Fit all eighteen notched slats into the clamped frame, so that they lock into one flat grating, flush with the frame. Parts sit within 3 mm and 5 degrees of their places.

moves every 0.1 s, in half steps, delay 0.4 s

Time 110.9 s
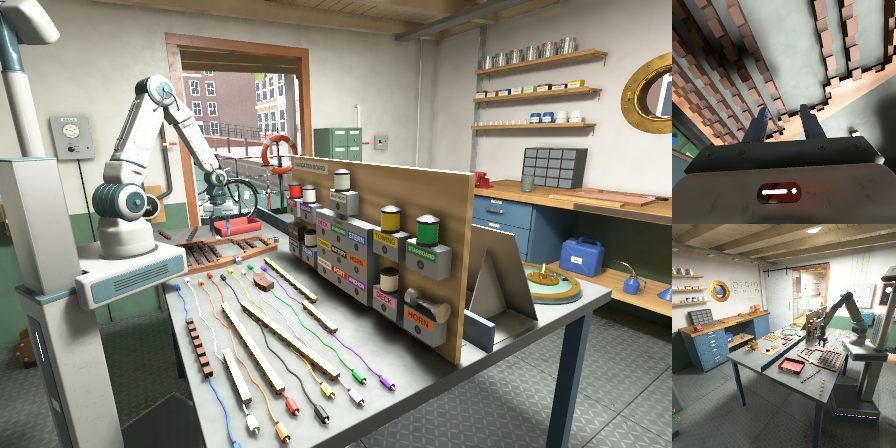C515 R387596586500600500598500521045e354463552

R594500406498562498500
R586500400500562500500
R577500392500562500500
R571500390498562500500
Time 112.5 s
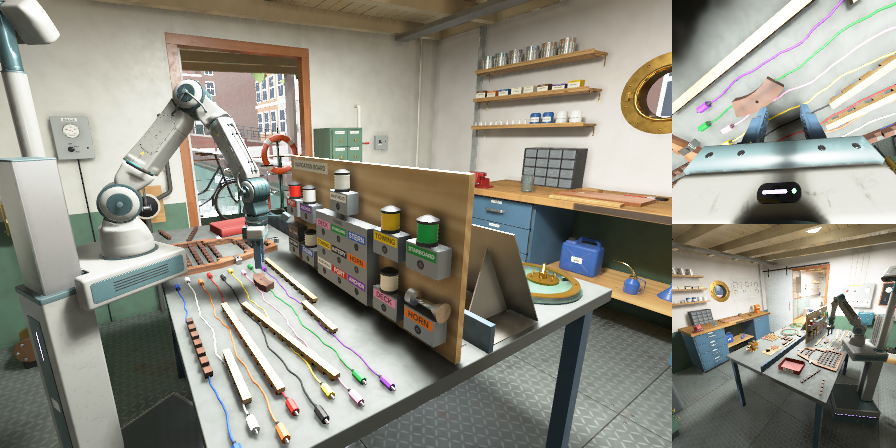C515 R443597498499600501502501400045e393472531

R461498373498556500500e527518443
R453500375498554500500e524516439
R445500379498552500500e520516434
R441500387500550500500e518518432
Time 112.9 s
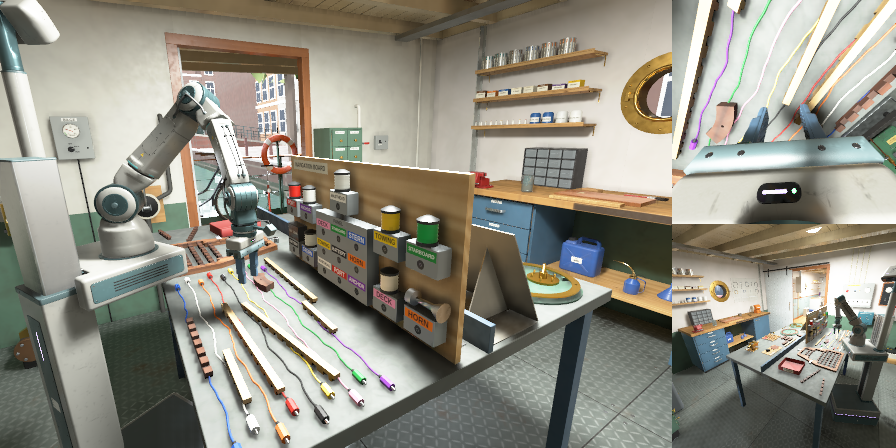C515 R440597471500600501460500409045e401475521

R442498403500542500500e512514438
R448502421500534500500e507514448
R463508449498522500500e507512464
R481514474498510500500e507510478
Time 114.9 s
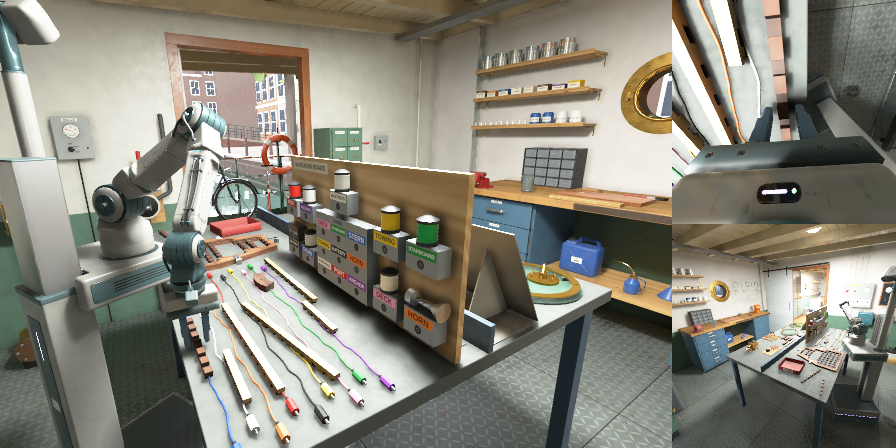C515 R420617427500600500415500448032e415493487

R498500500500500500468
hold
hold
hold
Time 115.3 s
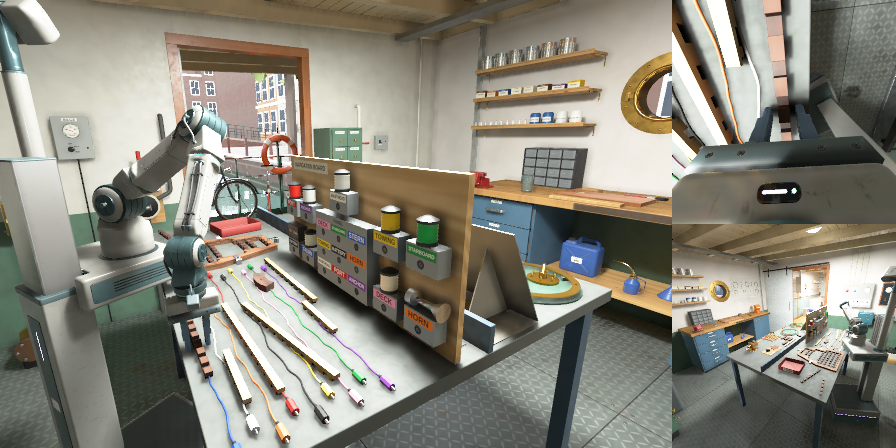C515 R420619427500600500415500448032e415494486

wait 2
R500476500
R502450504500498500500
R513426522500488500500e479454549
R527420547500478500500e474448567
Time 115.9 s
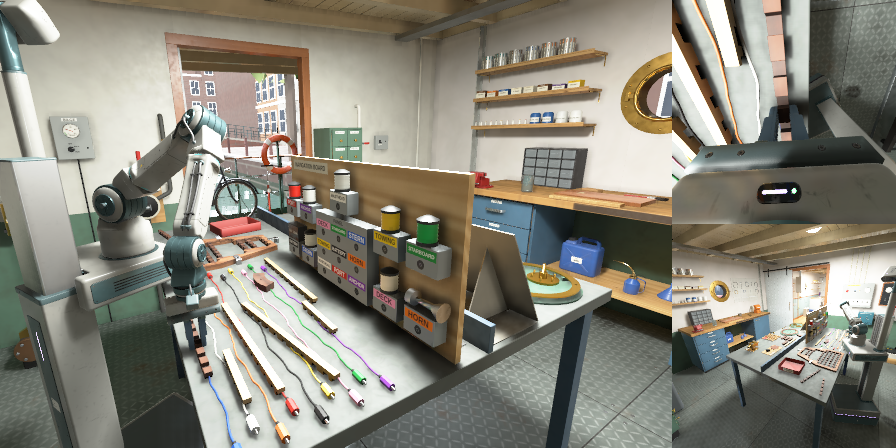C515 R420619427500600500415500448015e415494485

R540438579500466500500e474452577
R547466603500456500500
R549490619500448500500
R545498625500446500500
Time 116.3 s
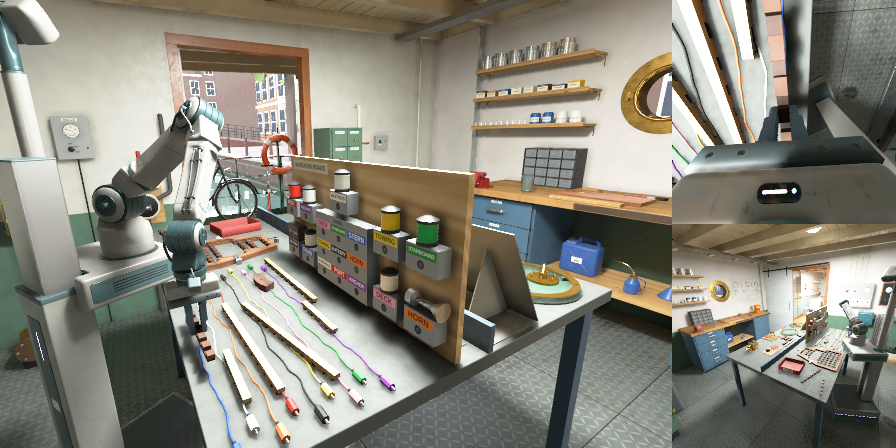C515 R421610429500600500416500445015e413489490

R537500627500444500500
R531500629502442500500
R523500629502440500500e470482561
R517500628502438500500
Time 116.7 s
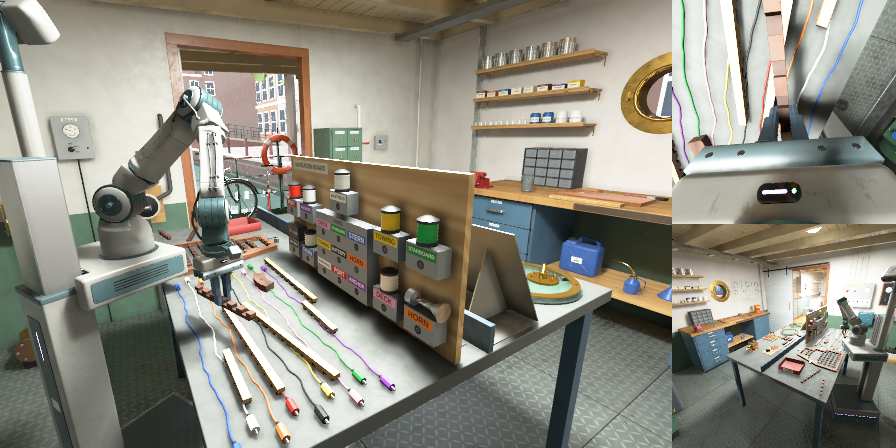C515 R431601452500600500440500420015e407480506

R511500628500438500500
R507500626500440500500
R501500624500440500500
R495498624502438500500
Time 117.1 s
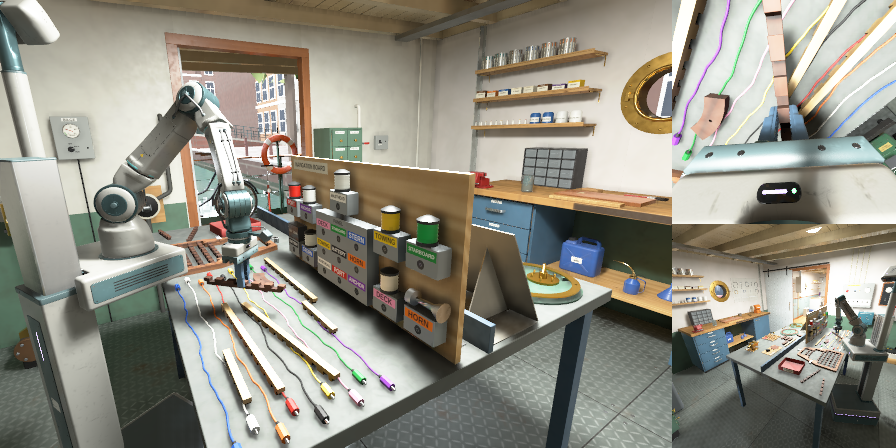C515 R437601478500600500478500403015e401475519

R489500624502438500500
R487500622500438500500
R481500620500438500500
R477498619500440500500
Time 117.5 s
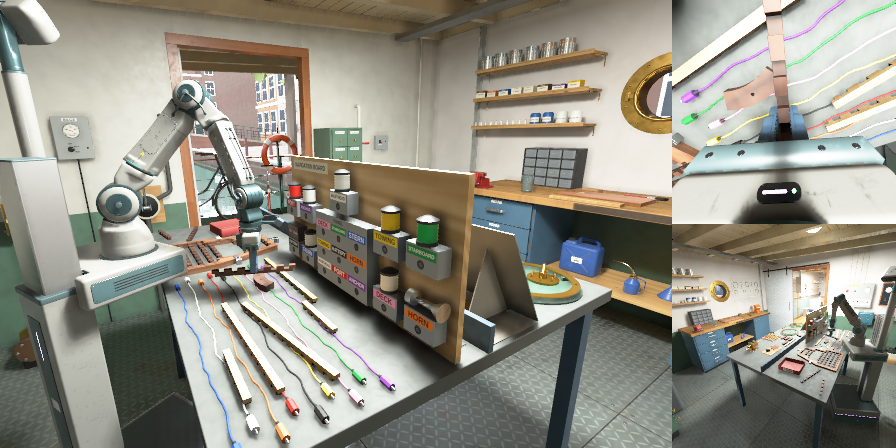C515 R438601502500600500516500401015e394472530

R471498619502440500500
R467500619502438500500e467500543
R463500617500438500500
R457500617500440500500
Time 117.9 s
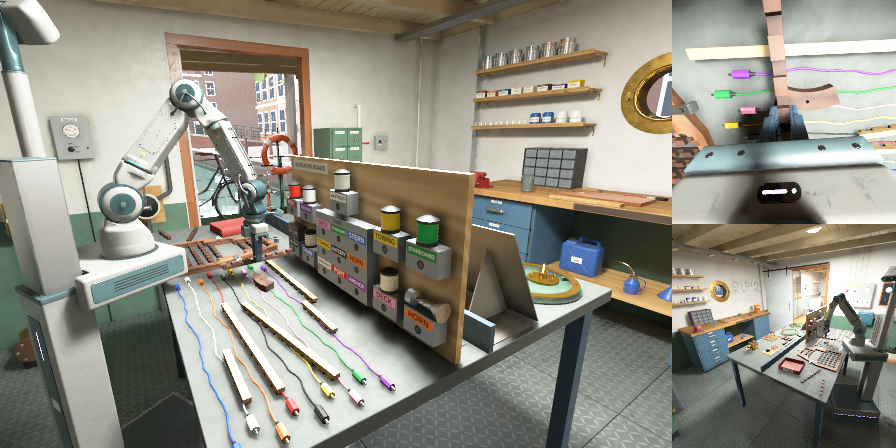C515 R435602527500600500557499418015e387470538

R449500617500440502500
R445500617502440502500
R439500615502440500500
R433500612502440500500
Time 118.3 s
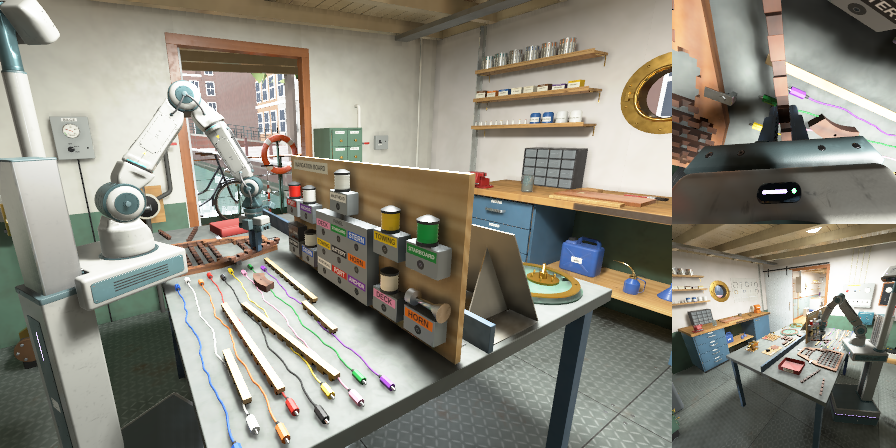C515 R428601552500600500587500450015e379469547

R425500608500442500500
R421500606500446500500
R418500600500448500500
R418504592502452500500e459512535
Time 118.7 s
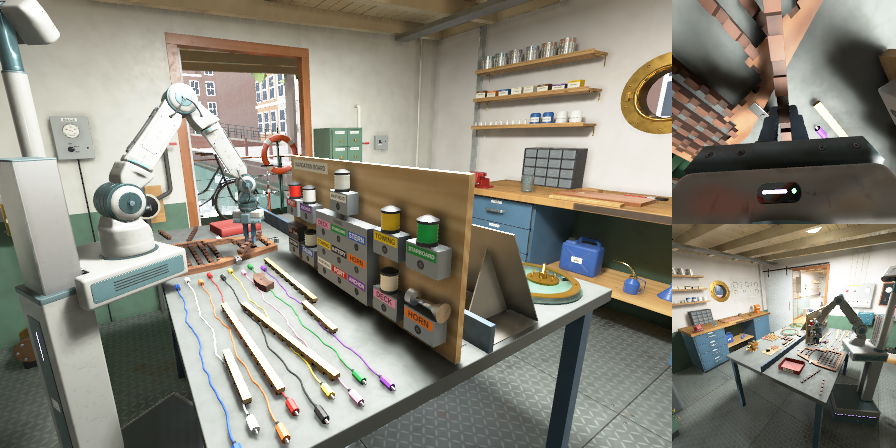C515 R414601579500600500600500497015e372470554

R428522570502460502500e471520537
R447538549500468502500e487528538
R471544523500482500500
R492536508
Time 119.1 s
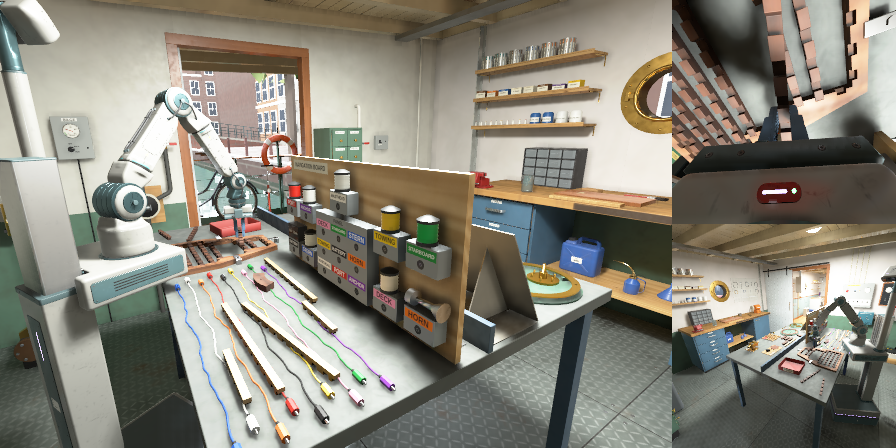C515 R397602600500600500594500535015e363472561

R498524500
R502514498
R502508498
hold
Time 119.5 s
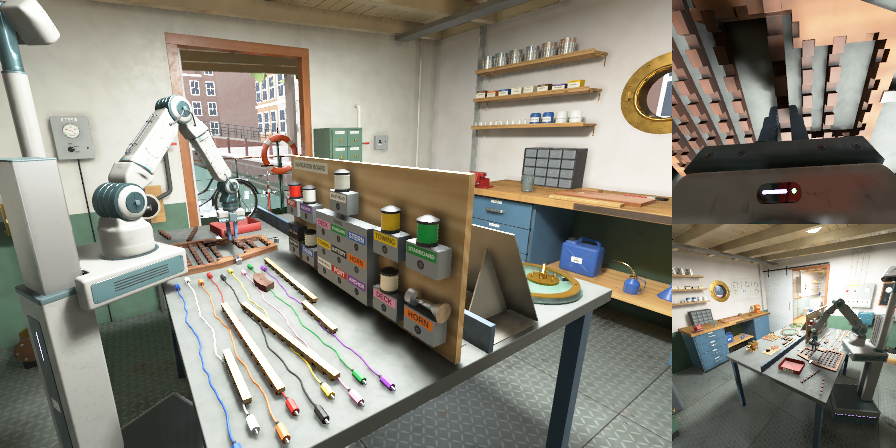C515 R388609609500600500585500552015e359477569

R500500500
hold
hold
hold
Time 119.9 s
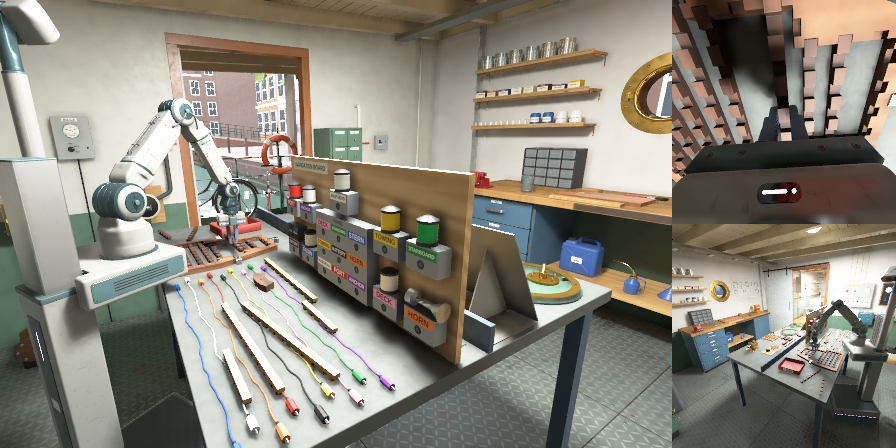C515 R388612609500600500585500552015e361479571

R500502500
R500504500
R502506500500498500500
R502508498
R502510498
R500510500
R500510500
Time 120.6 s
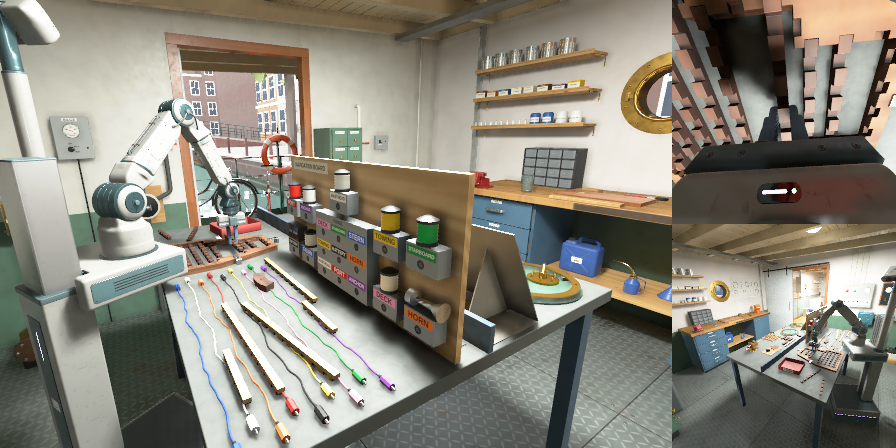C515 R388612609500600500585500552015e361479571

R500512500
R500512500
R500512500
R500512500
